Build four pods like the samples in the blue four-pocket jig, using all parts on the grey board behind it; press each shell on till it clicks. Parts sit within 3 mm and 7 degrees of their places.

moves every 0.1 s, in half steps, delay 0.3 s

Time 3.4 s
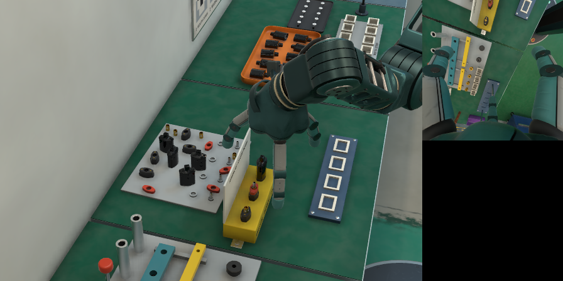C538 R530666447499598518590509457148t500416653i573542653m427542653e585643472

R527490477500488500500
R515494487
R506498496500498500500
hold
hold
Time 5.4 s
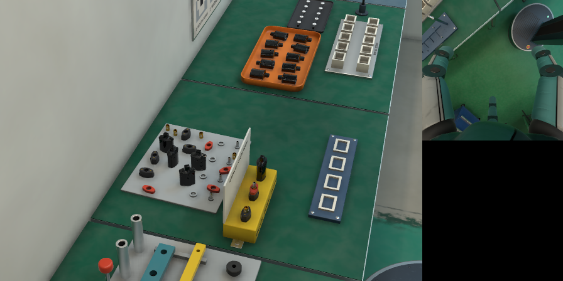C538 R603661400487598516598511515148t500416653i573542653m427542653e634642449

B516500499
B531500499
R490504498 B545500500
B554500500
B558500501
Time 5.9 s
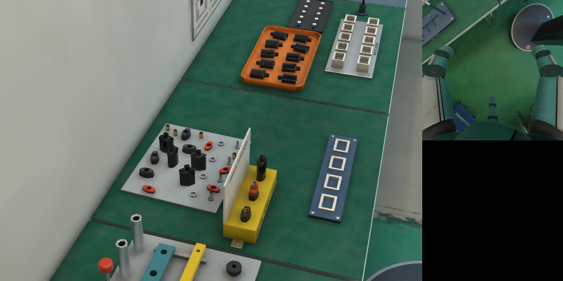C538 R606661397486598515597511520148t500416653i573542653m427542653e638642447

B557500501
B551500501
B540500501
B526500501
B510500500
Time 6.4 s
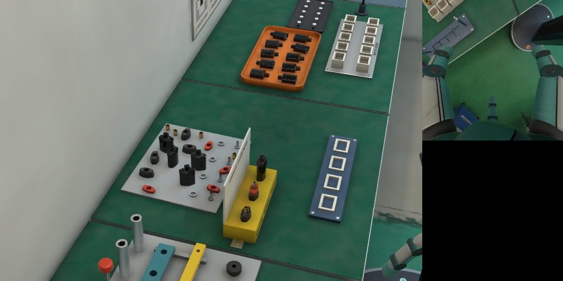C538 R577662390487598516598510520148t500416653i573542653m427542653e611642440

B501500496
B499500488
B500500480
R493500501 B501500472
B501500465
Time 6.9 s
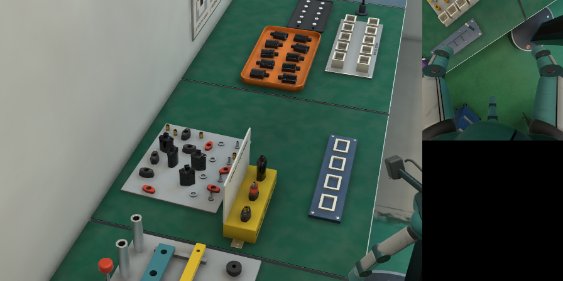C538 R568661388487598516598510519148t500416653i573542653m427542653e600642437

B501500457
B501500451
B502500445
R501498502500502500500 B502500439
B502500433
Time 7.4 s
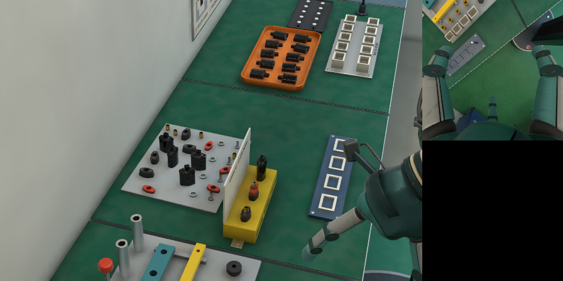C538 R552661396489598517599510507148t500416653i573542653m427542653e592642441

B502500429
B502500425
B502499422
R502500502 B502499418
B502499417
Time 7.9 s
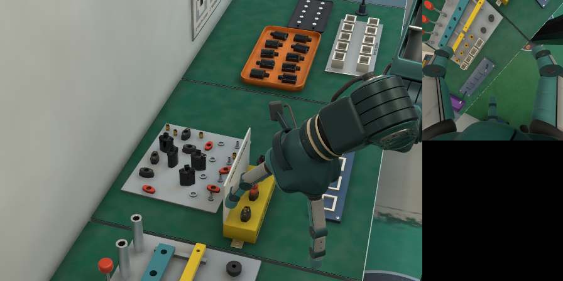C538 R523661420494598520597510480148t500416653i573542653m427542653e572642454

B502499415
B503499415
B503499414
B502499415
B502499417
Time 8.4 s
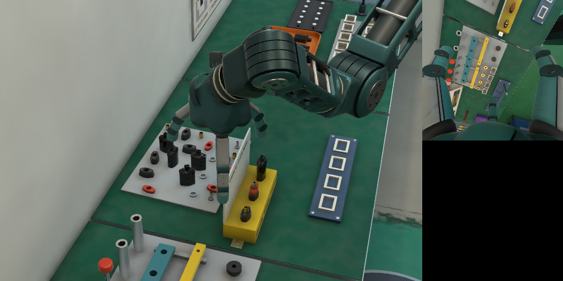C538 R502661452500598521588510454148t500416653i573542653m427542653e559642469

B502499420
B502499423
B502499426
B502499431
B501499436
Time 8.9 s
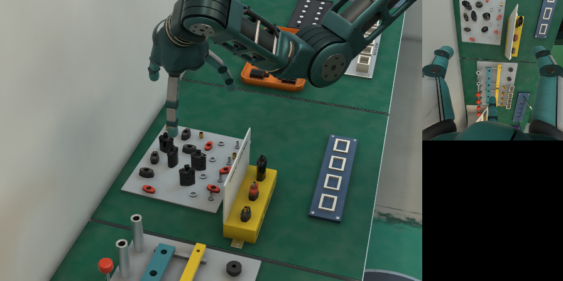C538 R488661493506598520570510429148t500416653i573542653m427542653e548642492

B501499441
B501499447
R500498497 B501499454
B501499461
R500500497 B500499468
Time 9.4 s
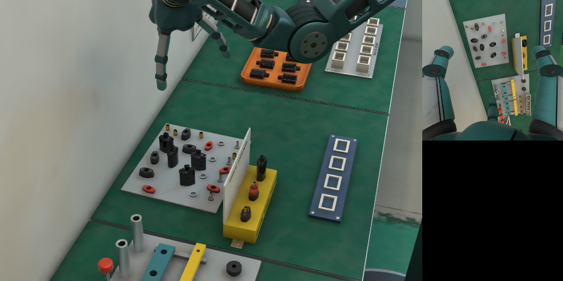C538 R487661527510598518550510414148t500416653i573542653m427542653e544642512

B500499476
B500499483
R500500497500498500500 B500499491
hold
hold
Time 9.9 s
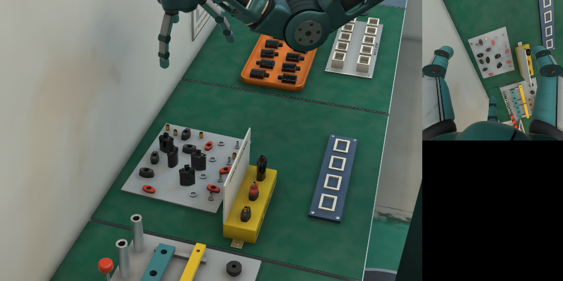C538 R490661545513598516539510409148t500416653i573542653m427542653e545642524

hold
B500500500 E508500
E532498
E565496
E596494
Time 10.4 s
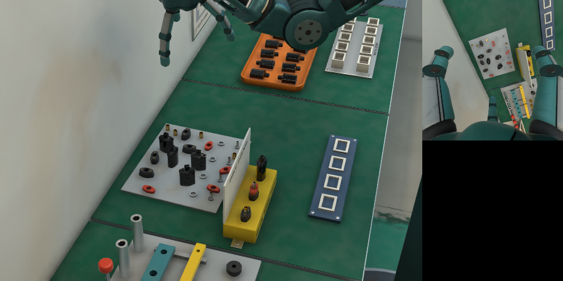C538 R490661545513598516539510409148t500416653i573542653m427542653e545642525

E615493
E616493
E598494
E566496
hold
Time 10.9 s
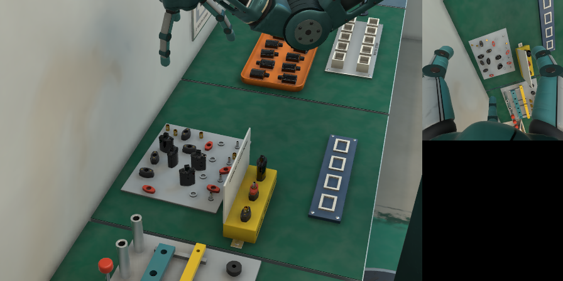C538 R490661545513598516539510409148t500416653i573542653m427542653e545642525

hold
hold
hold
hold
hold
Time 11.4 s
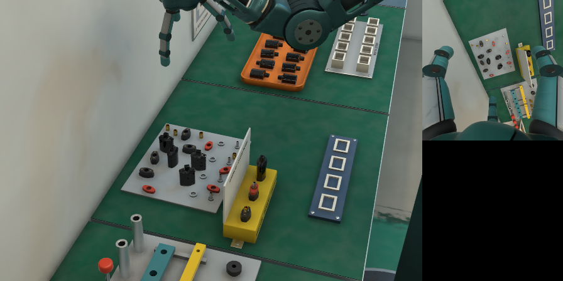C538 R490661545513598516539510409148t500416653i573542653m427542653e545642525

R501514504
R502528508500502500500
R503546512
R503560514500504500500
R502576518500504500500
R503584522500504500500
R505578519500504500500
